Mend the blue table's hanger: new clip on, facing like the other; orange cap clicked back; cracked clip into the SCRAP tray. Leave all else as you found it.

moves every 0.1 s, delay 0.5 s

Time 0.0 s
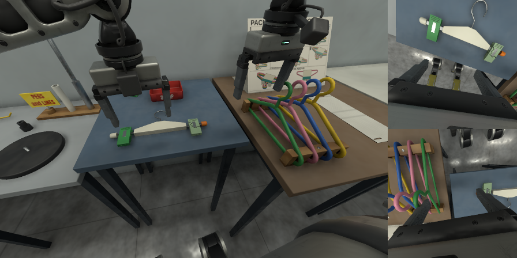C543 R538546334500600500405500468110e595486290 L467555319500600500595500532110e408514281 E481544

hold
R500497500 L500497500
R500491500e500491500 L500491500e500491500
R500483500e500482500 L500483500e500482500
R500477500e500478500 L500477500e500478500
R500474500e499478499 L500474500e501477500
R500477500e500479499 L500477500e501479500
R500480500e500480500 L500480500e500480500
R500481500e500480500 L500481500e500480500
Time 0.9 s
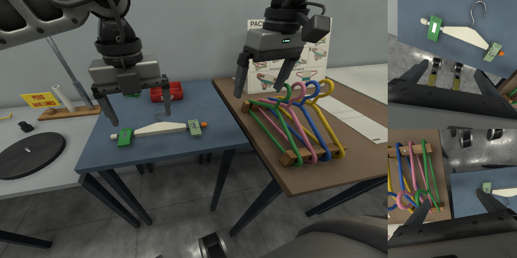C543 R538545334500600500405500468110e595486290 L467554319500600500595500532110e408514280 E481544

R500483500e500481501 L500482500e500481500
R500488500e501483502 L500488500e499485500
R500496500
hold
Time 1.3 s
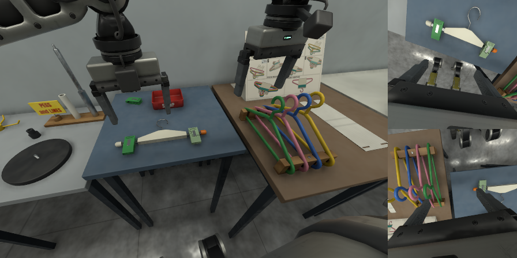C543 R538544334500600500405500468110e595486290 L467553319500600500595500532110e408513280 E481544

hold
L500499500
hold
B500500501
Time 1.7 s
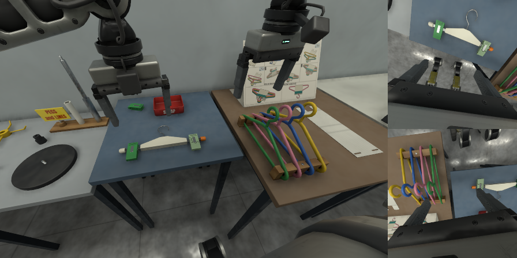C543 R538546334500600500405500468110e595487290 L467555319500600500595500532110e408514281 E481544

B501500508
B502500518
B503500528
R499500500 L499500500 B504500537
B505500546
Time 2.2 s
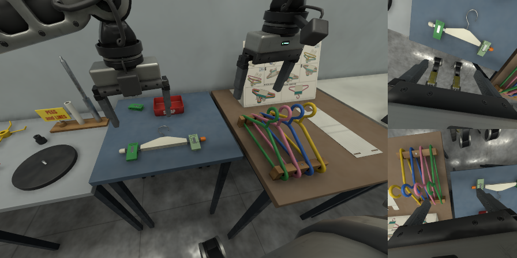C543 R538546334500600500405500468110e595486290 L467555319500600500595500532110e408514281 E481544

B507500555
R499500501 B507501562
R499500501 L499500500 B508501567
L499500499 B508501572
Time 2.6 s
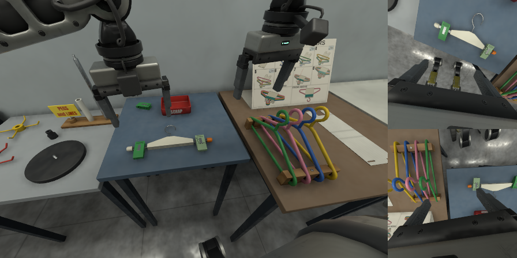C543 R538546334500600500405500468110e595486290 L467555319500600500595500532110e408514281 E481544

B509500576
B509500578
B509501578
B509501578
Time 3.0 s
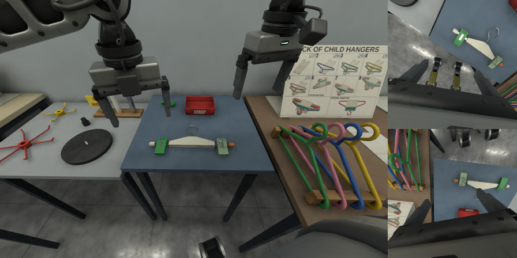C543 R538546334500600500405500468110e595486290 L467555319500600500595500532110e407514280 E481544

B508501576
B508500572
B508500567
B507500562
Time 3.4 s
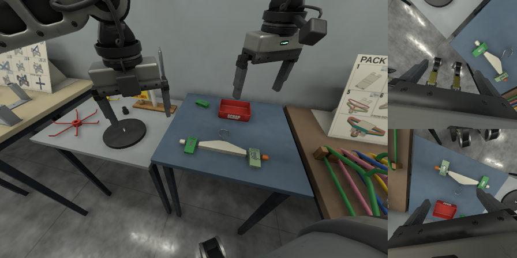C543 R538546334500600500405500468110e595486290 L467555319500600500595500532110e407514280 E481544

B506501555
B505501547
B504500538
L501500500 B503500528
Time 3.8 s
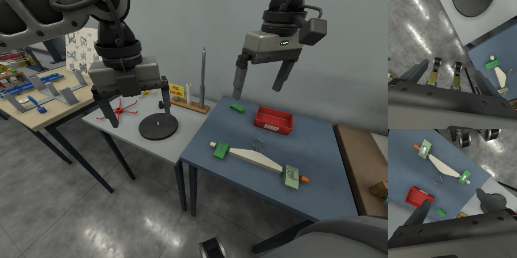C543 R538546334500600500405500468110e595486290 L467555319500600500595500532110e407514280 E481544

B502500518
R501500499 B501500508
L501500501
hold
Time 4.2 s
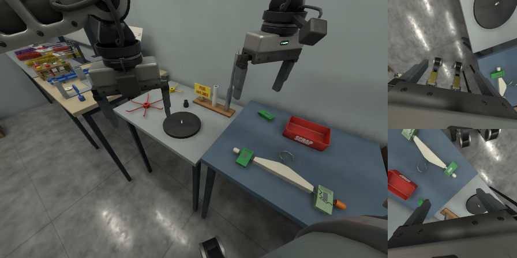C543 R538546334500600500405500468110e595486290 L467555319500600500595500532110e407514280 E481544

L500500500
hold
hold
hold
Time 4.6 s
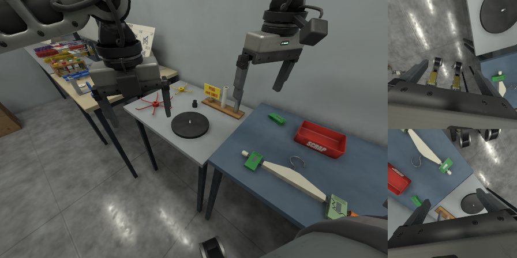C543 R538546334500600500405500468110e595486290 L467555319500600500595500532110e408514280 E481544

hold
R501500500500501500500
R503499500500503500500
R505499501500506501500
R506498501501508501500
R508497501501511501500
R510497501500514501500
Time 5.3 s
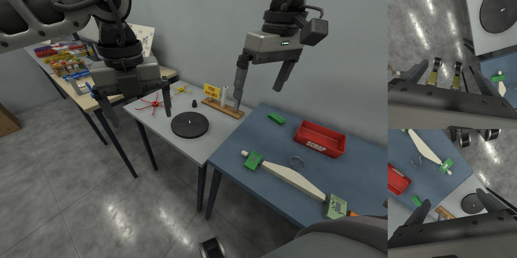C543 R538546334500600500405500468110e595486290 L467555319500600500595500532110e408514281 E481544

R512497501500516502500
R514498501500518502500
R515498501500520502500
R515497501500522503500
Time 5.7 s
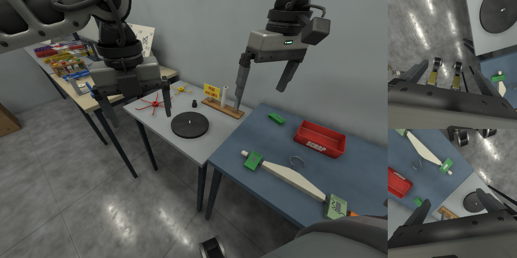C543 R540545334499600501402499478110e598487288 L467555319500600500595500532110e408514281 E481544

R516498500500525504500
R516499499499527504500
R516500499498527504500e514514491
R516501498497529505500
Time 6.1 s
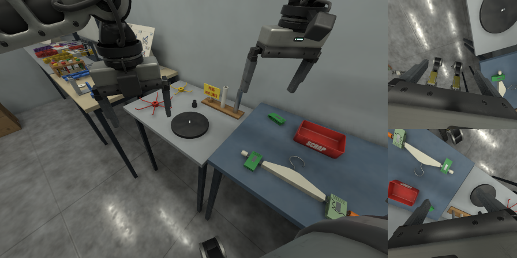C543 R545544334497600501400497500110e601489285 L467555319500600500595500532110e408514281 E481544

R515502498496530506500
R514503497495531506500
R512505497494532506500e513521493
R510506497494532507500e513525495
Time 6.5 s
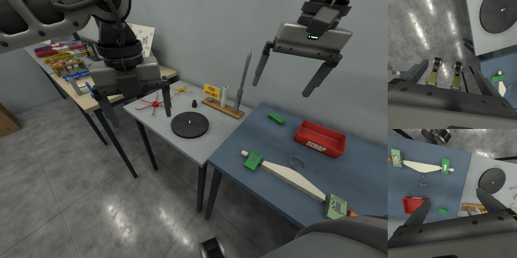C543 R553544334491600503410491542110e608494280 L467555319500600500595500532110e408514281 E481544

R508508498492532507500e511524496
R505508497491532507500e509523497
R502509497490532507500e508524498
R499509497488532507500e506525502
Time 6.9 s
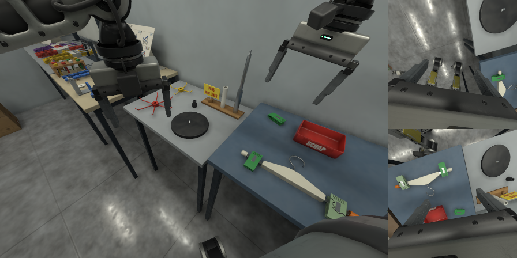C543 R559545333483599502439488578110e614502276 L467555319500600500595500532110e408514281 E481544

R496510498487531506500e504527506
R493510499486530505500e502525508
R490509499485529505500e500523510
R486508499485528504500e499523512
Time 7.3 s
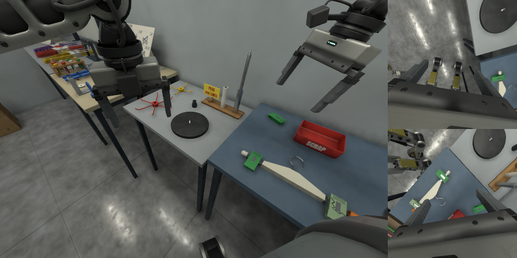C543 R562548332473596501485494599110e618513274 L467555319500600500595500532110e408514281 E481544

R484507499484527503500
R482506499484526501500e495522517
R480505500484524500500e492518519 Le501499500
R478503500484523499500e491514520
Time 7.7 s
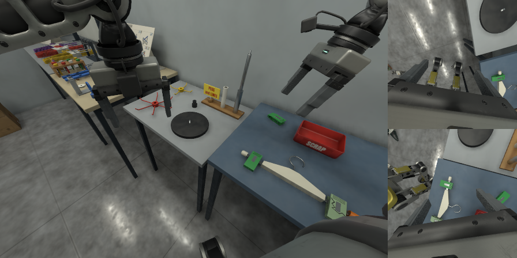C543 R560552331464593497531515594110e619524277 L467555319500600500595500532110e408514281 E481544

R476501499484524497500e488512523
R476500499485523496500e487509522
R477499499487521495500e486506522
R477498498488520493500e485503522
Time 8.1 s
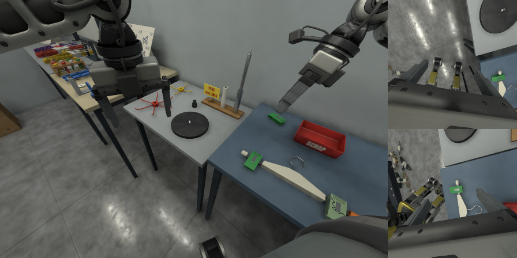C543 R553556331458590491563536569110e617534284 L467555319500600500595500532110e408514281 E481544

R477497498489520492500e484500522
R478496498490520491500e485497520
R480495497491520491500e483494520
R481494497493519490500e483492519
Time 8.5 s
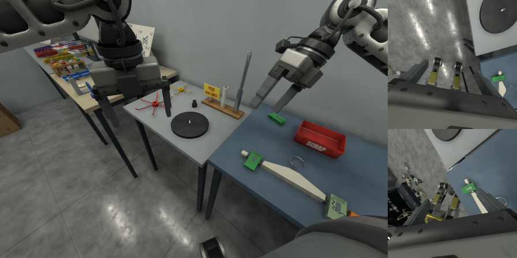C543 R542556331458589485583545534110e611538294 L467555319500600500595500532110e408514281 E481544

R483494497495518490500e482490518
R484494497496518490500e484488516
R486494497497518490500e484488515
R487494498499518490500e484487512
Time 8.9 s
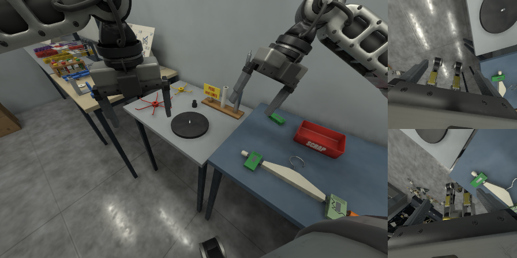C543 R533554330464592482593536500110e604536304 L467555319500600500595500532110e408514281 E481544

R488494498500517490500e487486510
R490494498501516491500e486485509
R492494498501515492500e487484507
R493494498502514492500e488484506
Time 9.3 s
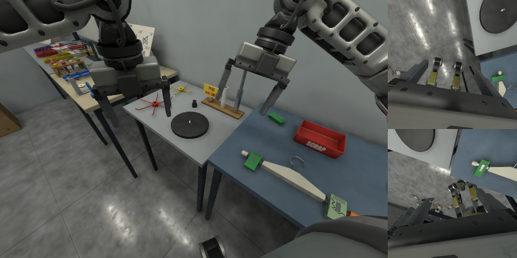C543 R525552328474595484594520472110e596532311 L467555319500600500595500532110e408514281 E481544

R494495499502513493500e489486505
R495495499503512494500
R496496499503511495500
R496496499503510496500
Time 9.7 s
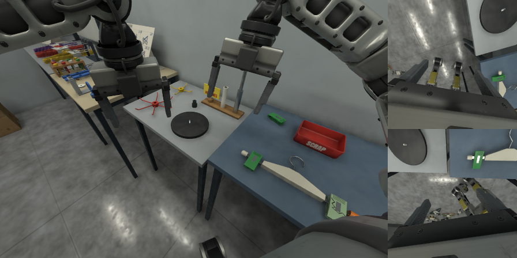C543 R520549327485598489586507449110e590525315 L467555319500600500595500532110e408514280 E481544

R497496500502508496500e495490501
R498497500502506497500
R499498500502505498500
R499499500501504498500
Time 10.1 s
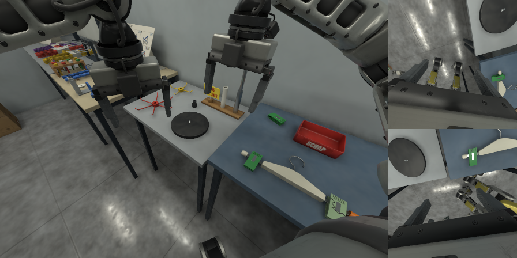C543 R518547327494600495574501433110e586520317 L467555319500600500595500532110e408514281 E481544

hold
hold
hold
hold
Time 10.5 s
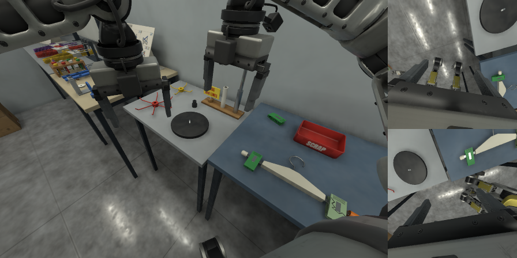C543 R517545327499600499566500425110e584516317 L467555319500600500595500532110e408514281 E481544

B500500496
B501500489
B502500481
B502500474
R501500500 B502500467
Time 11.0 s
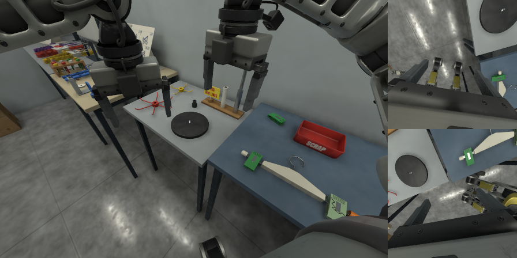C543 R516545327500600500564500423110e583516318 L467555319500600500595500532110e408514281 E481544

L501500500 B503500460
B503500454
B504500448
B504500443
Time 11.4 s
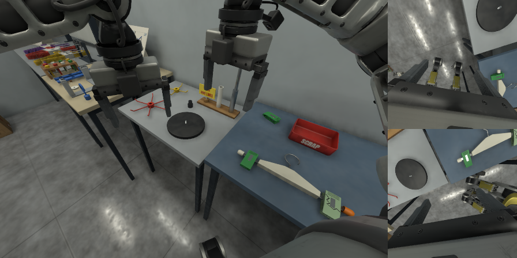C543 R516545327500600500564500423110e583516318 L467555319500600500595500532110e408514280 E481544

B505499438
R501500500 L501500500 B505499433
B505500429
B505500425
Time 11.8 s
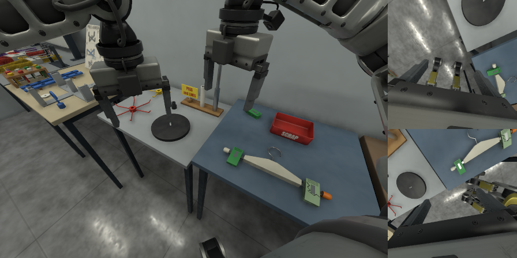C543 R517545327500600500564500423110e583516318 L467555319500600500595500532110e408514281 E481544

B506500422
B506499420
B506499419
B506500418
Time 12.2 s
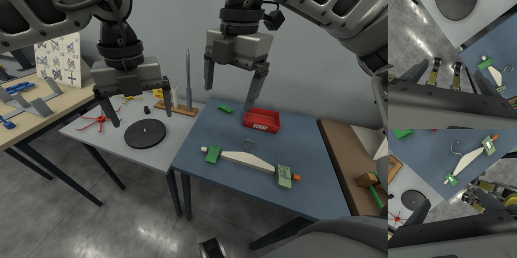C543 R517545327500600499564500423110e583516317 L468555319500600500595500532110e408514281 E481544

B506500417
B506500418
B506499419
B506499421
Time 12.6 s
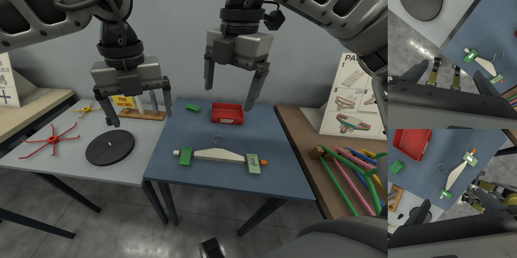C543 R517545327500600500564500423110e583516317 L468555319500600500595500532110e408514281 E481544

B506500423
B505500426
B505500429
B505499433
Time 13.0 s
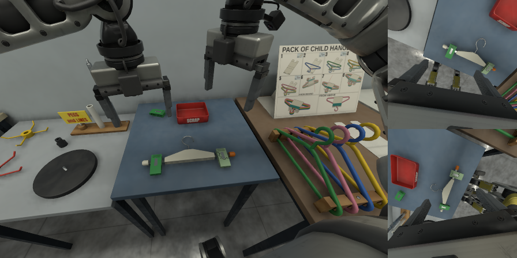C543 R517545327500600500564500423110e583516317 L468555319500600500595500532110e408514281 E481544

B505499438
B504500444
B503500449
B503500455
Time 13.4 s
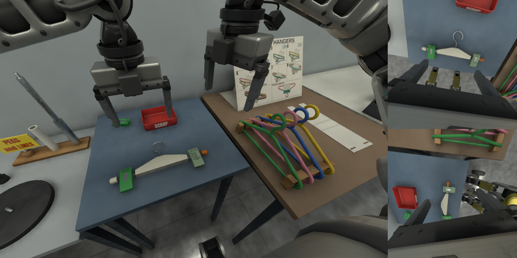C543 R517545327500600500564500423110e583516317 L468555319500600500595500532110e408514281 E481544

B503500462
R499500500 L499500500 B503500469
B502500475
B501500482
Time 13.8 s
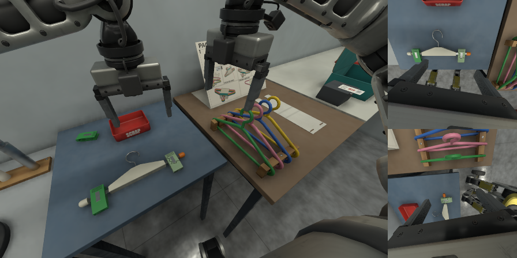C543 R517545327500600500564500423110e583516317 L468555319500600500595500532110e408514281 E481544

R499500500 L499500500 B501500490
hold
hold
hold
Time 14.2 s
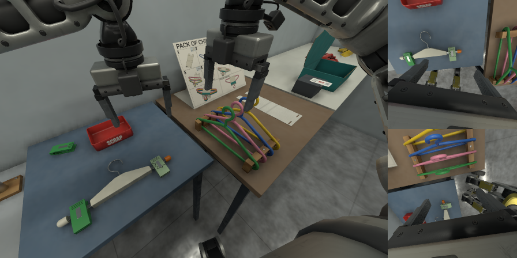C543 R517545327500600500564500423110e583516318 L467555319500600500595500532110e408514281 E481544

hold
hold
E504501
E523505
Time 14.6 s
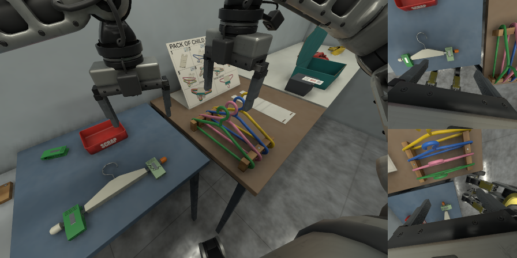C543 R516545327500600500564500423110e583516318 L467555319500600500595500532110e408514281 E481544

E554513
E588520
E611525
E616527
E603524
E574517
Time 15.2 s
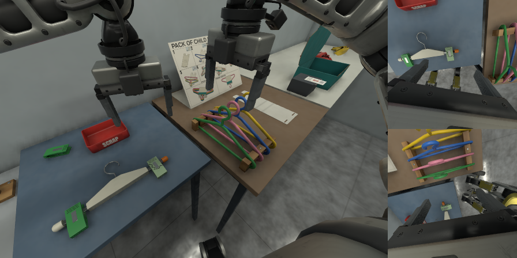C544 R521545326500600500560500420110e587516313 L471555321500600500596500527110e410514285 E484544

hold
hold
hold
hold
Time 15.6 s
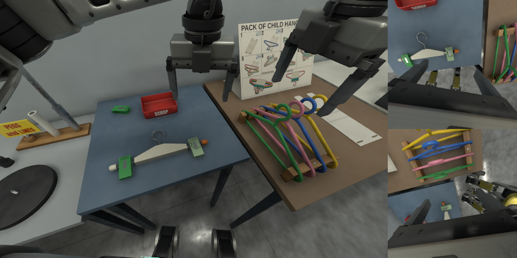C550 R560543307500600500518500402110e613514266 L513553324500600500598500481110e442512320 E511550

hold
hold
hold
R486511509500500500460e495493508 L485509500500483500460
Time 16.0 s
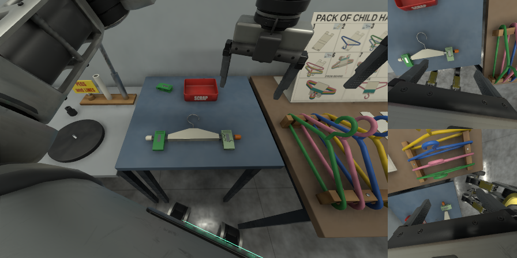C553 R572542294500600500499500400110e617514244 L530552320500600500593500463110e460512329 E522553

R472523518500500500460e489486517 L470518500500465500460
R464530524500499500460e484491527 L459524501500454500460
R462533525500500500476 L456526501500448500487
R462535525500500500500 L456528500499446500500
R462537524 L456528500499446500500
R463539523501499500500 L456529500500445500500
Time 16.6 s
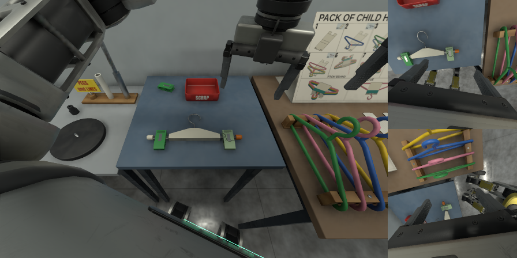C553 R568546297500600499499499400077e615511248 L526555320500600501598500480092e453513331 E522553

R465541522 L458530500500446500500e457509489
R470543520 L465531500500450501500e464512490
R476544516 L473531500500456501500e473513491
R485540510 L483532500500470500500
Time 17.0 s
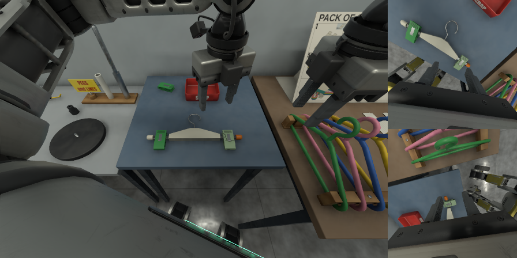C553 R554559306500600499499499400046e608512259 L509565320500600500589500545064e438516331 E522553

R493533505 L491530500500485500500
R498518502 L497519500500494500500
R500506500
L500500500500500500500
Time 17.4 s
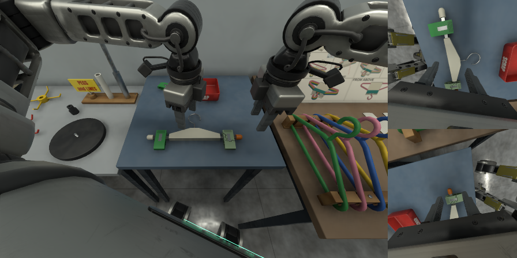C553 R538579316501600499500499400046e595522275 L490580320500600500522500598064e417523326 E522553

hold
hold
hold
hold
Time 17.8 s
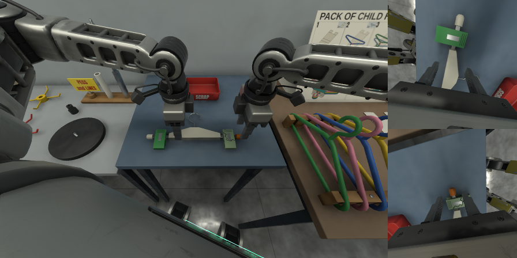C553 R535590318500600500500500400046e593526277 L486590320500600500500500600064e415526325 E522553

R500511500 L500510501
R500522500 L500521501
R500523500 L499523500
R500518500 L500518500
R500510500 L500510500
hold
